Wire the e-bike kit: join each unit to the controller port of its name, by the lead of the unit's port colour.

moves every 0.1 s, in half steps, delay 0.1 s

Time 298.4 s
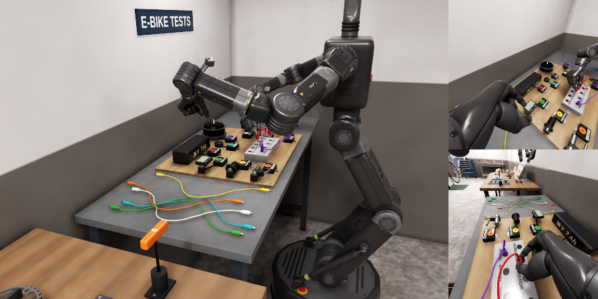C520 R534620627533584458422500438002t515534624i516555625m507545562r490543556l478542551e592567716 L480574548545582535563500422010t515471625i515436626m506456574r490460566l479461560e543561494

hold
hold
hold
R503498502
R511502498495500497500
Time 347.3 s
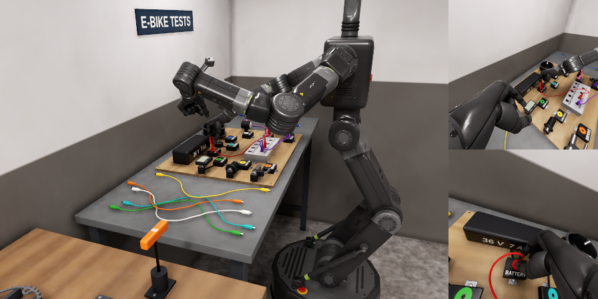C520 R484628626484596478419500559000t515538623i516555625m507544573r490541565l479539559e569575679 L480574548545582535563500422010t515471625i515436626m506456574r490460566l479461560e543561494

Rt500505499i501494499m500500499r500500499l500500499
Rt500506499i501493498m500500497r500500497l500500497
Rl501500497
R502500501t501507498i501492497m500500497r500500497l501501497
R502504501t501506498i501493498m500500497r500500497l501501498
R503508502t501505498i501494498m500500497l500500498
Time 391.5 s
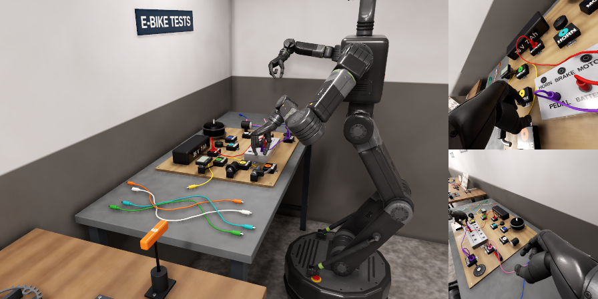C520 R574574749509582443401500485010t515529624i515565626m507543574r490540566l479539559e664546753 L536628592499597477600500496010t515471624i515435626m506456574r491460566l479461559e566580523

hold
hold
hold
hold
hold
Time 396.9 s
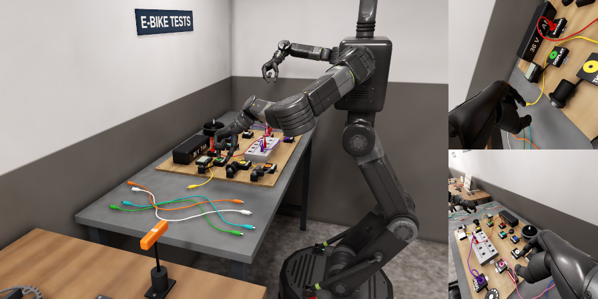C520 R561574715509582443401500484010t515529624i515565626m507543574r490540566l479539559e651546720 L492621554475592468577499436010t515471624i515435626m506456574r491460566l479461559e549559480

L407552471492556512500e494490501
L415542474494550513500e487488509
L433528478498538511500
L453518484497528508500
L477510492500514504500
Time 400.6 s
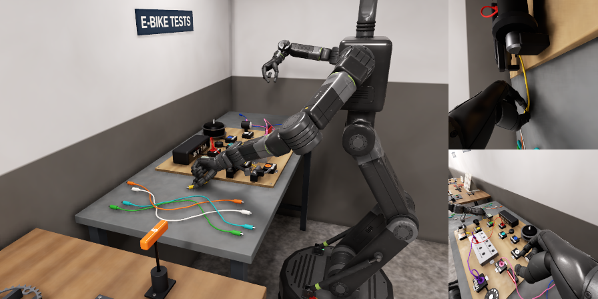C520 R561574715509582443401500484010t515529624i515565626m507543574r490540566l479539559e651545720 L469644548433568471541503409000t514464624i516443625m506456570r490460562l479460556e553574484

Lm500500497r500500497l500500498
Lm500500497r500500497l500500498
hold
Lm500500497r500499498l500499498
hold
Lt505473488m500500497
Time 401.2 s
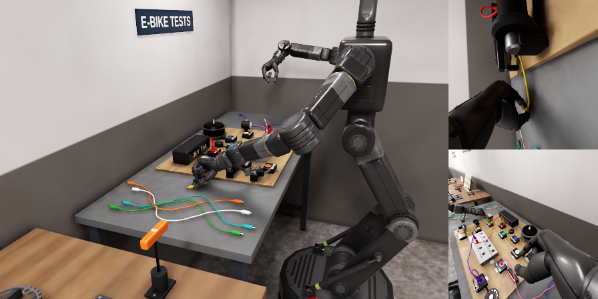C520 R561574715509582443401500484010t515529624i515565626m507543574r490540566l479539559e651545720 L469644548433568471541502409000t514464623i516443625m506456565r491460558l479460552e553574484

Lm500499498r499499499l500499499
hold
L501488498
L501468498501498498500t506473488r500498499
L502440504504494491500t505476489i504524488
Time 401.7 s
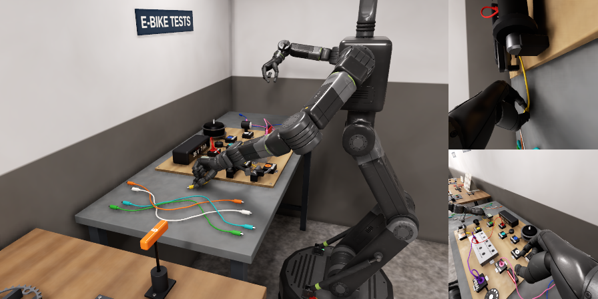C520 R561574715509582443401500484010t515529624i515565626m507543574r490540566l479539559e651545720 L469642548433568471541502409000t514464624i517443625m506455563r490458556l478458551e553572484

L506420509509488479500t504484494i502517493m500500499l500499499
L514406516515480469500t503489496i501512495r500499499
L519402519520476461500t503487495i502513495
L522404521524474459500t503483494i503516494
L522404521527474458500t503480493i504519492
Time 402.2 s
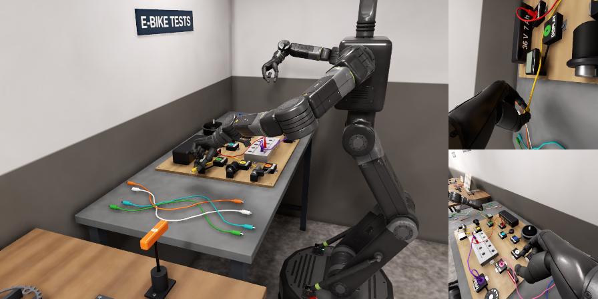C520 R561574715509582443401500484010t515529624i515565626m507543574r490540566l479539559e651545720 L473622552457586472555501417001t515465623i516443625m506455562r490457555l478458550e548559481

L523406520529472459500t503478491i504522490
L523406520530472460500t503475489i502526487m500500501
L525410521534472462500t506474488i500529485
L526412522535472463500t507481493i501522490e497470493
L529414521537472464500t508489497i501514495m500500499e500474493
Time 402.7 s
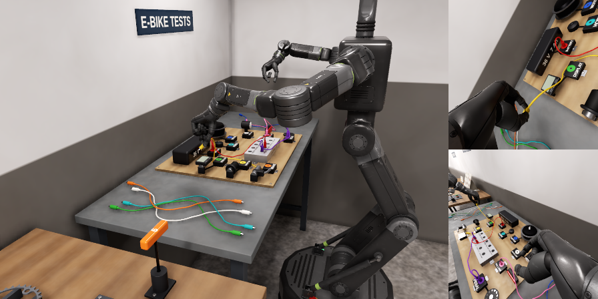C520 R561574715509582443401500484010t515529624i515565626m507543574r490540566l479539559e651545720 L480600558491599491573500432000t513463623i517443625m506455563r490457555l478458550e546551480

L531416522538472467500t507489496i501512495e501474491
L533422523540472471500t504488496
L534424524542472472500t501488496
L539422528542472475500
L544418528544472476500
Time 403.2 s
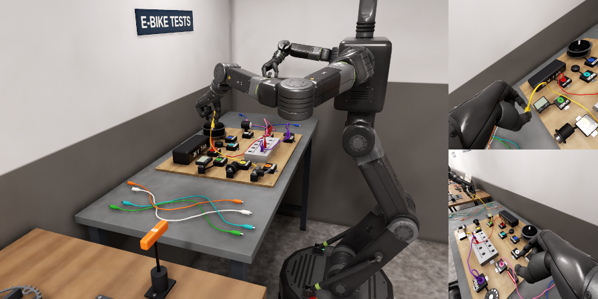C520 R561574715509582443401500484010t515529624i515565626m507543574r490540566l479539559e651546720 L489581565514596525587500451001t518465624i516443625m506455562r490457555l478458550e548547477

L553410529543476478500
L560400529541482481500
L566390531536488485500t499488496m500500501
L570388528529494488500
L561386523525500490500t499486495i502513495
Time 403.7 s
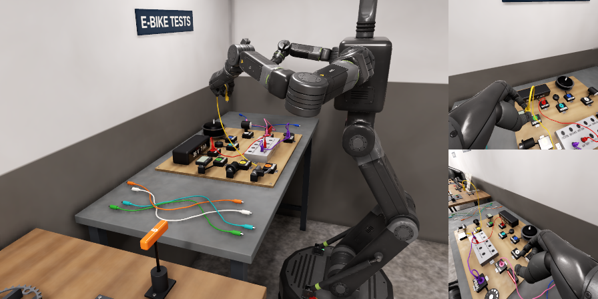C520 R561574715509582443401500484010t515529624i515565626m507543574r490540566l479539559e651546720 L504557574521581555593500464001t517465624i516443625m506455562r490457555l478458550e553542472

L551378516524502492500t500483494i503516494
L532376509520502491500t501480493i504519492e488476507
L516376501513500494500t501484494i503517493
L502378494t502482493i501520491
L493386488t504484494i498519491
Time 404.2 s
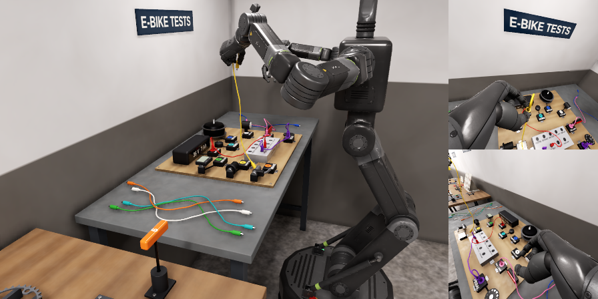C520 R561574715509582443401500484010t515529624i515565626m507543574r490540566l479539559e651546720 L511527576525571566593500464000t513463623i518443625m506455563r490457555l478458550e549537474

L482400484501502498500t505487496i501515494
L467408477t505490496i502512495
L453420470t503489496
L441430462i502512496
L429442455t500488496
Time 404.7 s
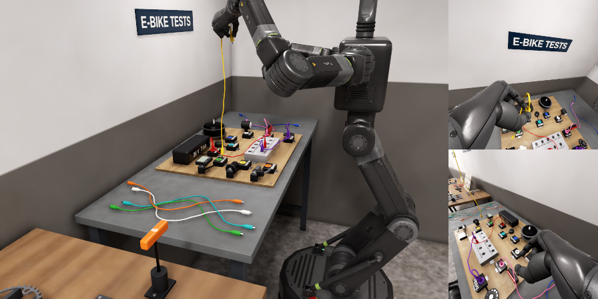C520 R561574715509582443401500484010t515529624i515565626m507543574r490540566l479539559e651546720 L502506570527571566593499463001t517465624i516443625m506455563r490457555l478458550e541530483

L418452450
L407466445
L398478441t501485495i503515494e480470535
L394494439t501482493i503518492
L394504436t502480492i504521490
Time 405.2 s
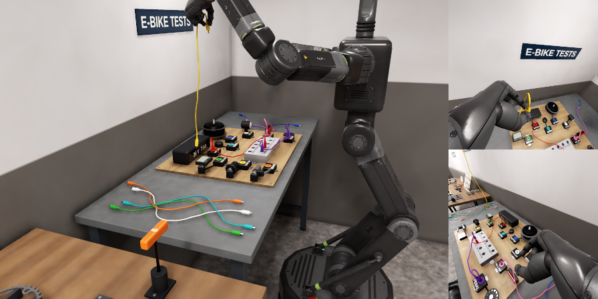C520 R561574715509582443401500484010t515529624i515565626m507543574r490540566l479539559e651545720 L480498557527570566593499463000t516464624i516443625m506455563r490457555l478458550e535523492

L399522439t502477490i505523489
L408532443t502474488i505525487
L421544449t502473488i505527487
L434554455
L448564462
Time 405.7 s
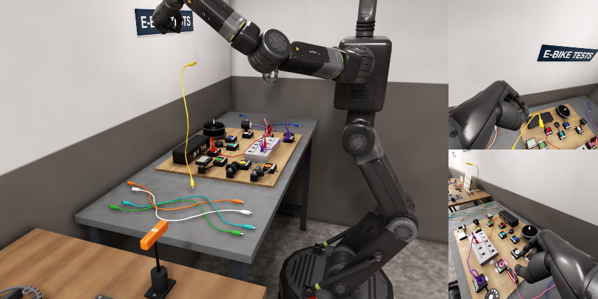C520 R561574715509582443401500484010t515529624i515565626m507543574r490540566l479539559e651545720 L458507545527570566593499463000t515458622i518450623m506455563r490457555l478457550e531518503

L468558472499498502500t500502503i499497503m500502512r500503511l501503509
L488534485i499498502
Lt500499502i500501501
Lt501495499i501507498m500499502r500500502
Lt502482493i503519492m500500498r500500498l500500499
